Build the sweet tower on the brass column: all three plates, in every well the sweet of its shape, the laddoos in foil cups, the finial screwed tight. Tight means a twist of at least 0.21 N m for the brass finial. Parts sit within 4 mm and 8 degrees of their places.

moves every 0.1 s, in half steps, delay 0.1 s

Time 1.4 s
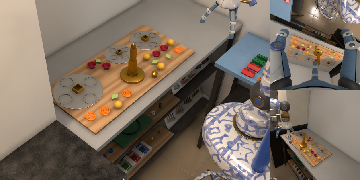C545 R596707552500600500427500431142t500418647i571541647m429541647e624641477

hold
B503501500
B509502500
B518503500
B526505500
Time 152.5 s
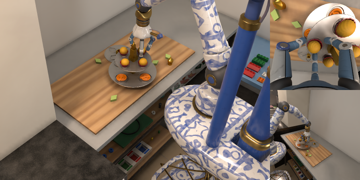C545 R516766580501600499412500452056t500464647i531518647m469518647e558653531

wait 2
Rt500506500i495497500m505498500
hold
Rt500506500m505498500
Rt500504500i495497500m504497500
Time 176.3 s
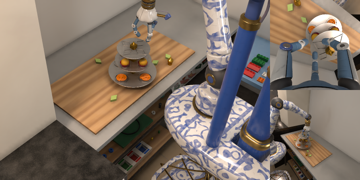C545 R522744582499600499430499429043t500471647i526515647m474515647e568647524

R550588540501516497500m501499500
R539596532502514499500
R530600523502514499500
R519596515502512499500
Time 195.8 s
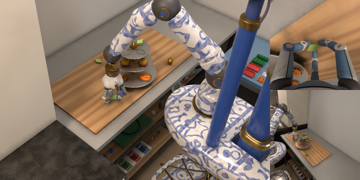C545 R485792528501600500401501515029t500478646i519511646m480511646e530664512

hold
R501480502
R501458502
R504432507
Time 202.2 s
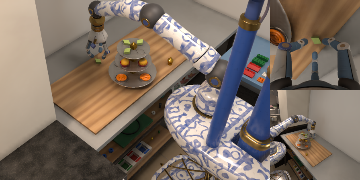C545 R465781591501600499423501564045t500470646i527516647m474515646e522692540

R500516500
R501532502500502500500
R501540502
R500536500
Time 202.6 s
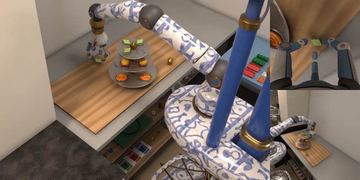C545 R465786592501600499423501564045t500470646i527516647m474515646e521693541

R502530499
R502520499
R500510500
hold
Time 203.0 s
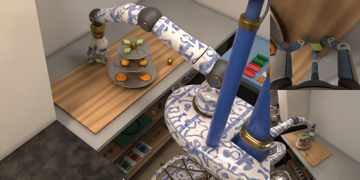C545 R465792591501600499423501564045t500470646i527516647m474515646e520697542

hold
R500498500t500502501i497498500m502499501
R500496500t500507501i493496500m507497501
Rt500511500i490494500m510495500
Rt500503499i496498499m504498499
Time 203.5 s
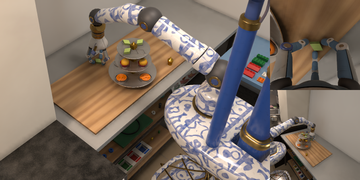C545 R465791591501600499423501564037t500474647i523513647m477513647e520697542

Rt500505498i493496497m507496497
Rt500504498i494496497
Rt500506499
Rt500505499
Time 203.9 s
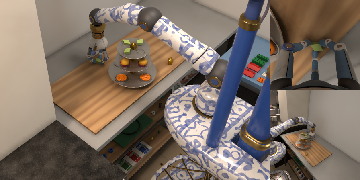C545 R465791591501600499423501564029t500477646i519511646m481511646e520697542

hold
hold
R502480499
R504458498
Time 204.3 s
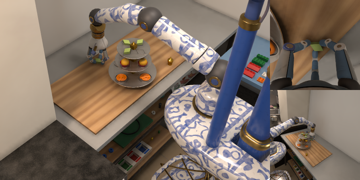C545 R465791591501600499423501564029t500478647i519511646m481511646e520697542

R511432495
R517412489
R528402484
R536400479
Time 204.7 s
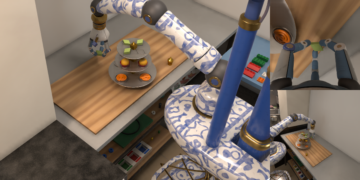C545 R468775590500600500424500564029t500478647i519511646m481511646e523687539

R545402474
R552406469
R559412465e548426453
R566418462501500497500e553430450
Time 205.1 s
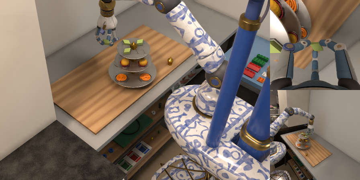C545 R478754584499600500424500564029t500478647i519511646m481511646e533669532

R572428456
R580440454
R587454451
R590468447
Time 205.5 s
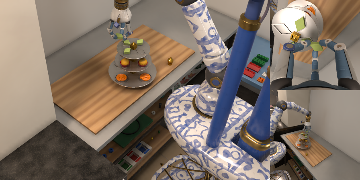C545 R494740574500600501424499565029t500478647i519511646m481511646e548654521

R590490447
R585508452
R562520464
R536524479
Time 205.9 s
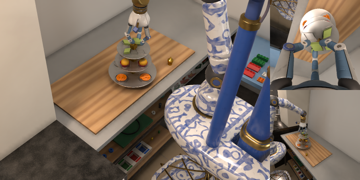C545 R513739563499600501424499564029t500478647i519511646m481511646e565645511

R515518490
R505506497i494497498m505496498
hold
hold
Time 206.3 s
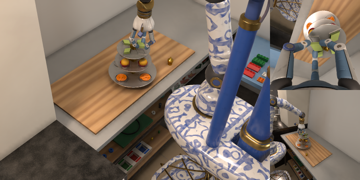C545 R516742561500600500424500564029t500478647i519511646m481511646e568644510

R501510497500504500500
R502522495500508500500
R502526495500506500500
R501522497
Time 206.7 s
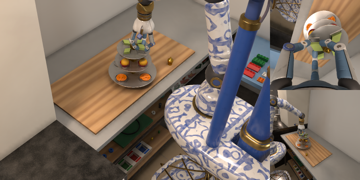C545 R516745560501600500426500567029t500478647i519511646m480511646e567644510

R501518497500502500500
R500514500
hold
hold
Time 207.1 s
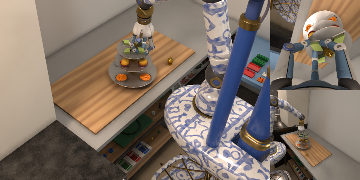C545 R516749560501600500427500568029t500478647i519511646m480511646e566645511

hold
Rt500504499i496497499m504498499
Rt500501500i499499500m501499500
Rt500499500i501500500m499500500
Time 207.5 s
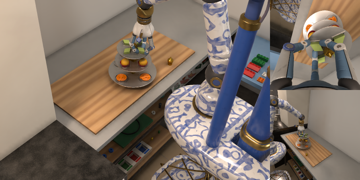C545 R516748560500600500427500568029t500477647i519511647m480511646e566645511

Rt500499500i501501500m499500500
R500500500t500498500i502501500m498501500
Rt500498500i502501500m498501500
Rt500494500i505503500m495503500
Ri505503500
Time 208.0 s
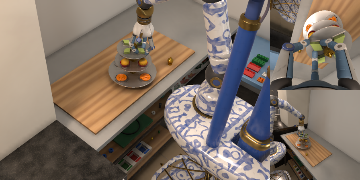C545 R516749560500600500427500568034t500475647i521512647m478512647e566645511

hold
hold
Rt500499500m499501500
hold
Ri501500500
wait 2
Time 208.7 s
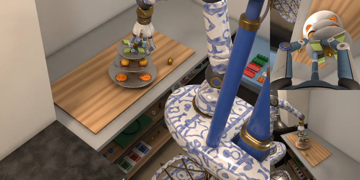C545 R516749560500600500427500568045t500469647i526515647m473515647e566645511

R503484501
R507470505500498500500
R526470520500492500500
R547480539500486500500
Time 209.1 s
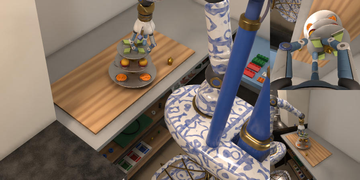C545 R518745561500600500426500567045t500469647i527515647m473515647e567644510

R561498554500474500500
R570518561499464498500
R570536561499458498500
R568544557502456499500
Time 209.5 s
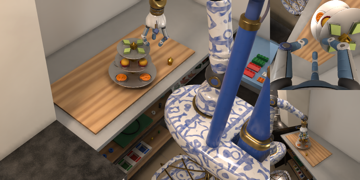C545 R531746573500600499413501549045t500469647i527515647m473515647e570644513

R566552554502454499500
R560560550502454499500
R554568549502454499500
R551572541502456499500
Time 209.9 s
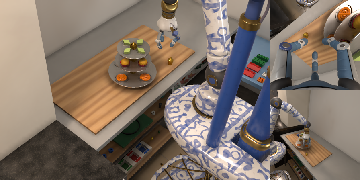C545 R545758584501600499401501516045t500469647i527515647m473515647e567647522

R542574534503460501500
R532574526501466502500
R519560515500478500500
R508540507502488499500
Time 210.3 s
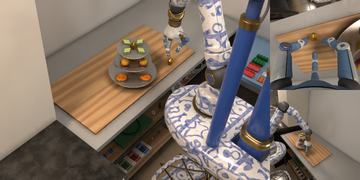C545 R553774591500600499401500489045t500469647i527515647m473515647e565653535

R501520502
hold
hold
hold
hold
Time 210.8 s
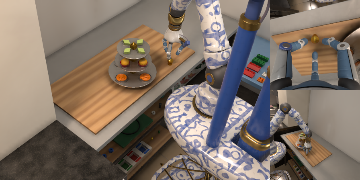C545 R554778592501600500401501485045t500469647i527515647m473515647e564655538

R500516500t500502500i498499500m502499500
R502532499t500505498i495497498m505497498
R502540499t500502500i498499500m502499500e484518522
R500538500
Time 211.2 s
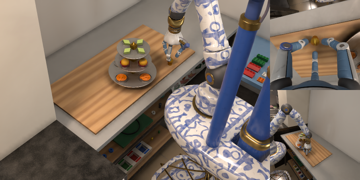C545 R554782592501600500401501485039t500472646i524514646m476514646e563656540

R499532498
R500522500
R500510500
hold
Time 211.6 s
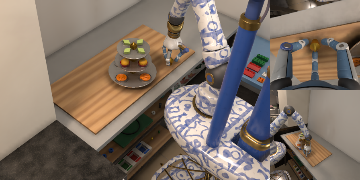C545 R554788592501600500401501485041t500472647i525514647m475514647e561660544

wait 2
Rt500507500i495497500m505497500
Rt500512500i490494500m510494500
Rt500504499i496498499m504498499
Rt500507497i490495496m510495496
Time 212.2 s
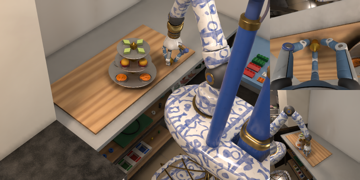C545 R554788591501600500401501485032t500477647i521512647m479512647e561660545

Rt500510494i486492492m513492492
Rt500513494i484491491m515491492
Ri485491492m514492493
hold
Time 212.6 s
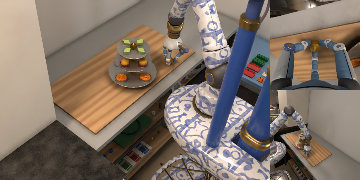C545 R554789591501600500401501485025t500480646i518510646m482510645e561660545

R500496500i486492493
R497482499
R494464496500498500500
R485444492500486500500
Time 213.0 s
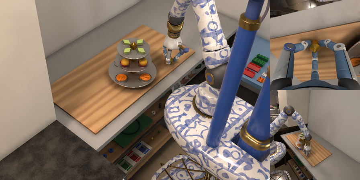C545 R554787591501600500401501485025t500480646i518510645m482510645e561659544

R476428488500470500500
R464416483500458500500
R455414478500452500500
R450416476500446500500
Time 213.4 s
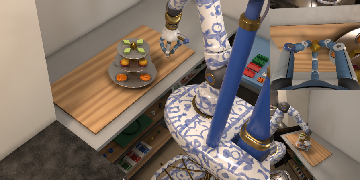C545 R549772589500600500406500466025t500480646i518510645m482510645e564652534

R447420476497444499500
R443426473497444499500
R441430472498446501500
R440432470500446500500
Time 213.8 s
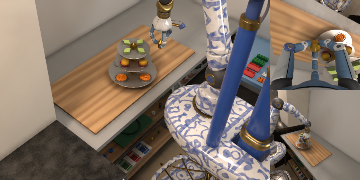C545 R537755583501600500428501431025t500480646i518510645m482510645e568647524

R437434469500444500500
R432438468498444501500
R428442465498446501500t500511496i486491493
R428448465498452501500
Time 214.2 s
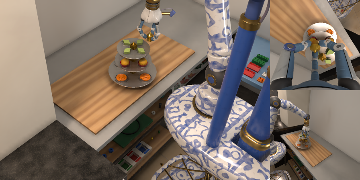C545 R523741577501600500462501407025t500480646i518510645m482510645e569645519

R431458466498458501500
R446478474498472501500
R464494483500484500500
R482500491
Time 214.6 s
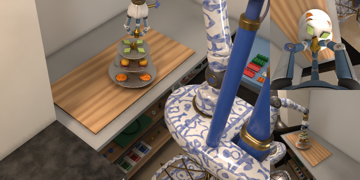C545 R509732570501600500492500400024t500480646i518510646m482510645e566646518

hold
hold
hold
R504510500502500504500
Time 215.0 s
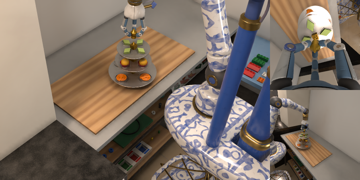C545 R506732569501600500495500400024t500480646i518510646m482510645e565646518

R506520499503500505500
R504524500502500504500
R503524501501500502500
R500522500
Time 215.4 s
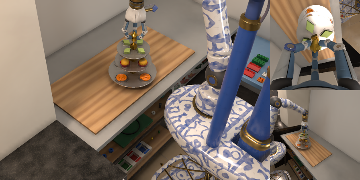C545 R507737569498600501495501400024t500480646i518510646m482510645e566646518

R500516500
hold
hold
hold
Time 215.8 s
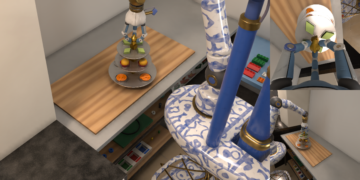C545 R507739569498600501495501400024t500480646i518510646m482510645e565646519

hold
R500504500
R500508500500508500500t500511495i487491493m514491493
R500506500500548500500
R502502499500592500500
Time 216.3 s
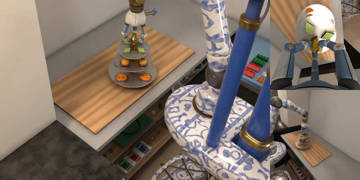C545 R507740569498600502493501400024t500480646i518510645m482510646e565647519

R502502499500612500500
R500502500499616498500
R500502500499616498500
R500502500500618500500
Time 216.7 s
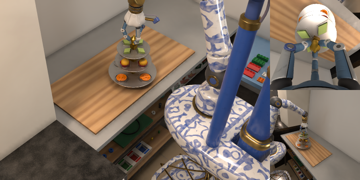C545 R507740569500600503426502433024t500480646i518509645m482510646e563647518

R503502501500616500500
R503502501500616500500e482504491
R501502502499616498500m513489493
R500502500499616498500
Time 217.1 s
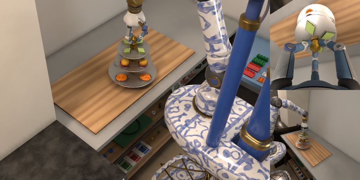C545 R507740569502600502401502515024t500480646i519509646m483511646e560647516

R503502501500616500500i486493493
R503502501500614500500
R503502501500614500500
R503502501500616500500
